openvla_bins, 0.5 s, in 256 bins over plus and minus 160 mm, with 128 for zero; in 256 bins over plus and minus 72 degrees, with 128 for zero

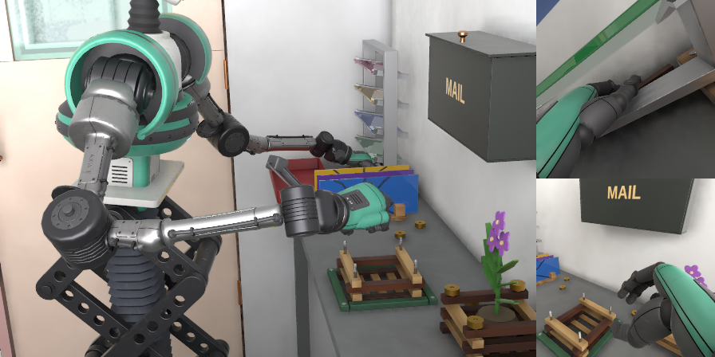R 156 72 1201, 16 47 87, 84 -53 13, 32, tips 15 23 125, 24 71 126, 6 70 125, -10 40 66, -22 39 59. L 336 20 2111, 45 85 28, -88 48 -4, 10, tips 67 -88 86, 29 -110 119, 6 -117 127, -18 -109 121, -41 -94 104. Base. Camera 641, -4 -96 -29

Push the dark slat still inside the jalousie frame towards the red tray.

128 128 128 128 128 128 86 128 128 128 128 128 128 128 128 128 128 128 128 128 128 128 128 128 128 128 128 128 27 129 128 128 128 128 128 128 128 128 128 128 128 128 128 128 128 128 128
